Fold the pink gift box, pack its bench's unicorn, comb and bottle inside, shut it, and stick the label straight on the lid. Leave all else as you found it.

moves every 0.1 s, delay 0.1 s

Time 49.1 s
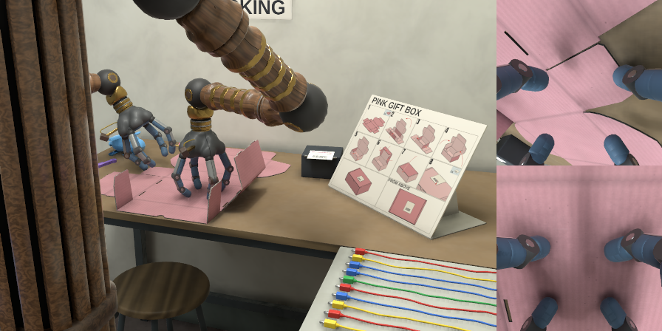C519 R467652647501600499458501591080t500447678i548499677m500547676r452500677e532574566 L425644700553584489418554517095t500560680i555500679m500446679r445500679e321570629

L508481495t500495499
L511479494t500493499
L513479493t500492498e502491507
L516480492t500491498
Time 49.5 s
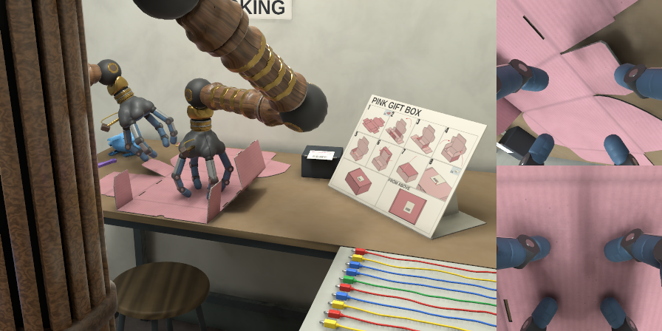C519 R467652647501600499458501591080t500447678i548499677m500547676r452500677e532574566 L427635699553584489418554517096t500561680i555500679m500446679r445500679e320568630

L520482490t500490498
L524486489
L526491488t500492499
L527498488
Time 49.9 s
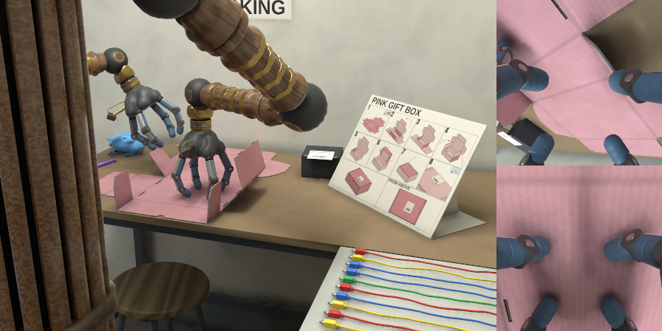C519 R467652647501600499458501591080t500447678i548500677m500547676r452500677e532573566 L434627697552585490417553517086t500552677i555500679m500446679r445500679e321564633

L527505489t500500501
L526511490t500507503e515506502
L526514490t500513505
L524515491t500520507
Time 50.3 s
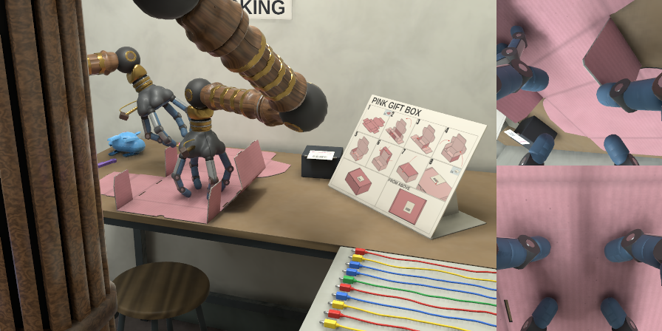C519 R467652647501600499458501591080t500448678i548500677m500548677r452500677e532573566 L445626693553584489417554517071t500536672i555500679m500446679r445500679e326564635

L524517490t500526509
L522518491t500530509
L519519492t500535509
L515520494t500537508
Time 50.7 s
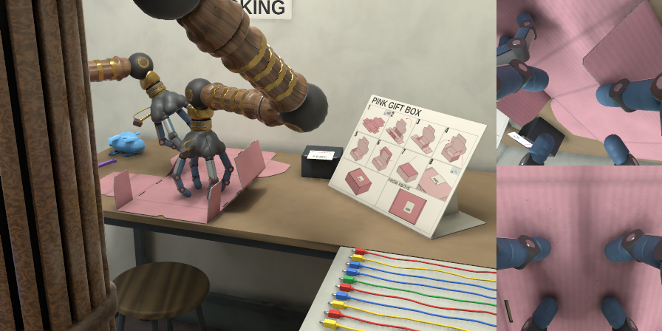C519 R467652647500600499458501591080t500448678i548500677m500548677r452501677e532574566 L456630689554584489418555517072t500537674i555500679m500446679r445500679e333566636

L512521495t500540507
L511515494t500519501e511503500
L509511494t500506500
L506507497t500497500
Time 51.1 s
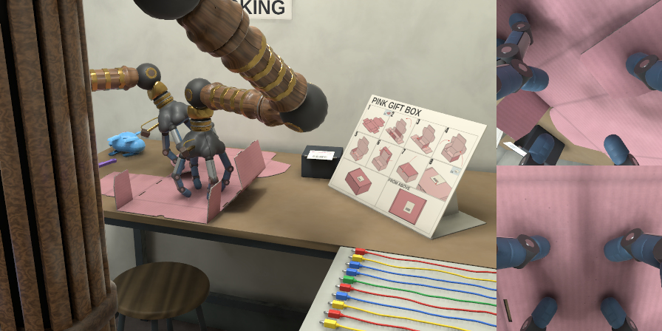C519 R467652647501600499458501591081t500447678i548499677m500548676r452499677e532574566 L460638687553584489418555517111t500577681i555500679m500446679r445500679e338569635

Lt500491499
Lt500487499
Lt500487498
Lt500488498
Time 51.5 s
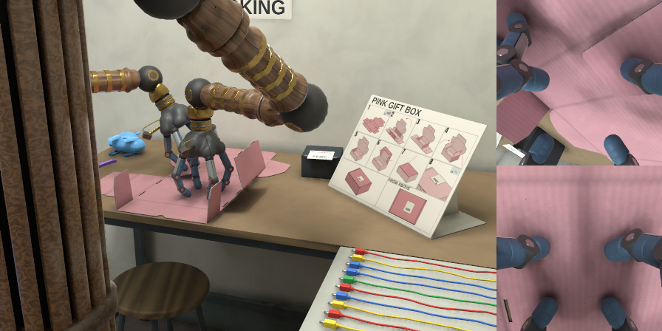C519 R467652647501600499458501591081t500447678i548499677m500548676r452500677e532573566 L461639687554584489418555517101t500566680i554501679m500446679r445500679e339569635

Lt500490498i501499500
Lt500493499
Lt500495500
hold
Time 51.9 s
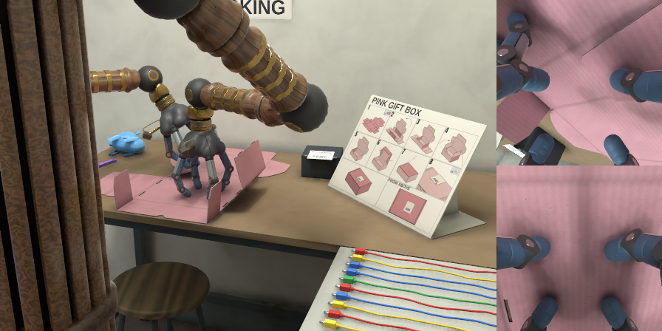C519 R467652647500600499458501591081t500447678i548499677m500548677r452500677e532573566 L461639687554584488418555517089t500554678i554501679m500446679r445500679e339569635

L500500499
L496482501
L488457504t500501500i502498501
L473450509i501500500e475480508
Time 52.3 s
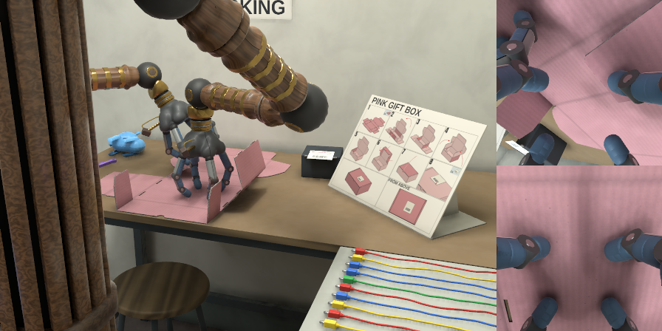C519 R467652647500600499458501591081t500447678i548499677m500548677r452500677e532573566 L460634687554584489418555517087t500552679i555500679m500446679r445500679e338568635

L457459512500501500500t500502500
L445476509500503500500i499501500
L438491502499505500500e461499488
L436501497499506500500e460501484
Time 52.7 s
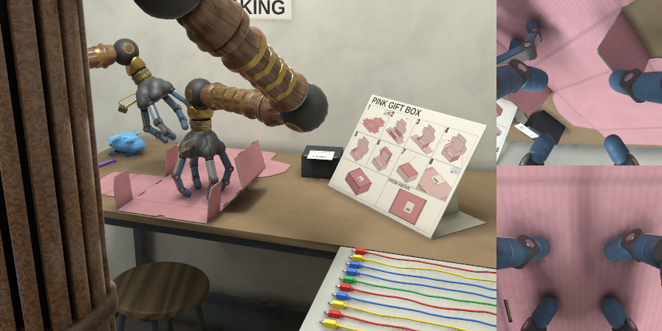C519 R467652647501600499458501591081t500447678i548500677m500548677r452500677e532573566 L441619690553584488419555520089t500554679i555500679m500446679r445500679e324563635

L435504495499507500500e462502481
L436507493499506501500e464504478
L437511491499504501500e465505475
L441520486e466510469
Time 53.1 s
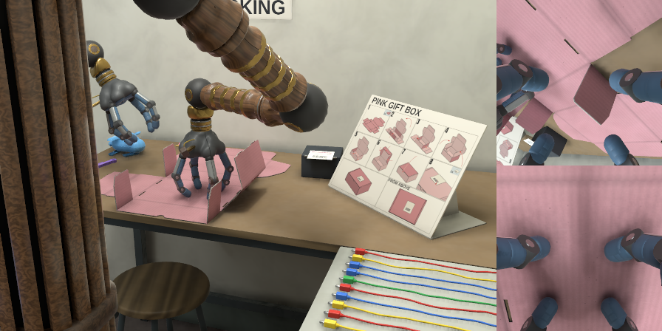C519 R467652647501600499458501591081t500447678i548500677m500548677r452500677e532574566 L413621687552584484420555526089t500554679i555500679m500446679r445500679e306564625

L445529482500498501500e468515463
L453537479500496501500e474520460
L462543479499496501500e483521462
L480541485499497501500e495518475
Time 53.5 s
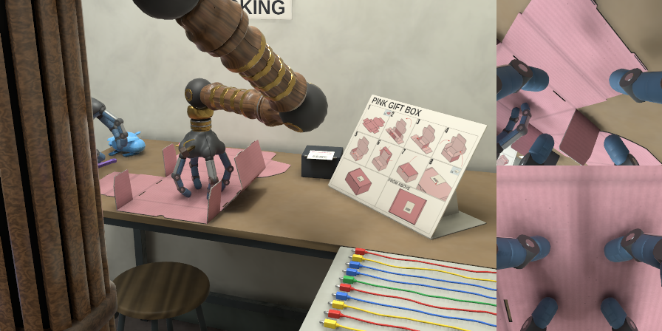C519 R467652647501600499458501591081t500447678i548500677m500548677r452500677e532574566 L390635679553584486420555523089t500554679i555500679m500446679r445500679e291571608

L497534492e505512490
L506521496e507507500
L507509498e505503502
L509503497500500500500t500504502e505502502
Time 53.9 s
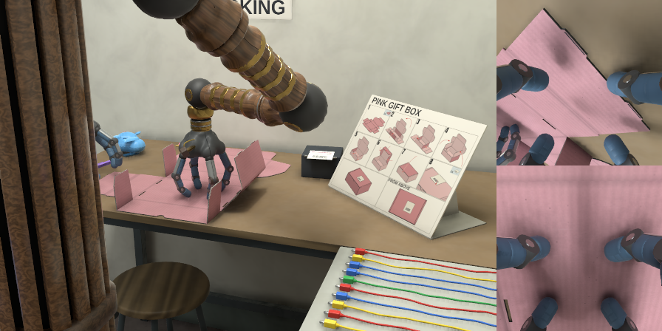C519 R467652647501600499458501591081t500447678i548500677m500548677r452500677e532573566 L388647676553584486419554521085t500550677i555500679m500446679r445500679e291577601

L513502495t500506502e506503502
L512501495t500507502
Lt500508503
L505500497
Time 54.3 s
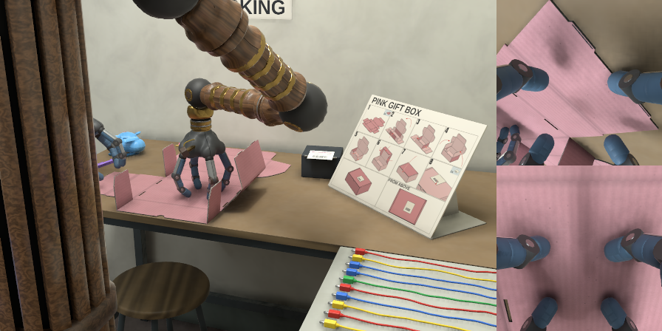C519 R467652647501600499458501591081t500447678i548500677m500548677r452500677e532573566 L391646675552585487418553521087t500553678i555500679m500446679r445500679e292577602

L505497497t500506502
L505492497t500506502
L505487497t500504501
L505482498t500501500
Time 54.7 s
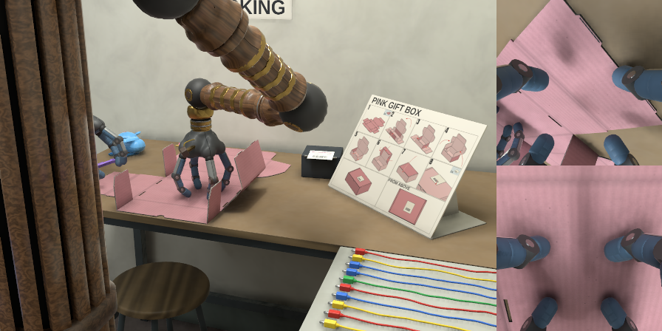C519 R467652647501600499458501591081t500447678i548499677m500548676r452500677e532573566 L392644675552584486419554522094t500560680i555500679m500446679r445500679e292577602

L506480497t500497499
L509479496t500495499
L511479495t500493499
L515480494t500491498e501494508
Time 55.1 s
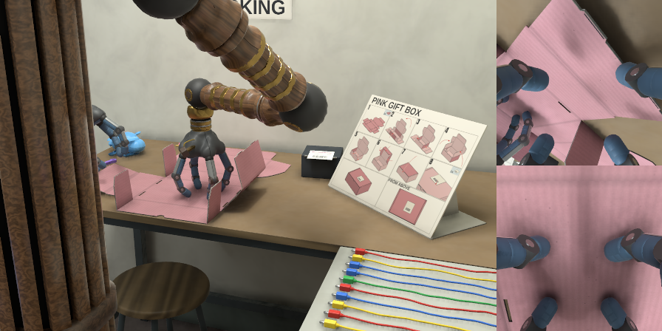C519 R467652647501600499458501591081t500447678i548499677m500548676r452499677e532573566 L394635674552584487418554521098t500563680i555500679m500446679r445500679e291575603

L519482492t500489498
L522485491t500488498
L524489490t500488498
L525505490
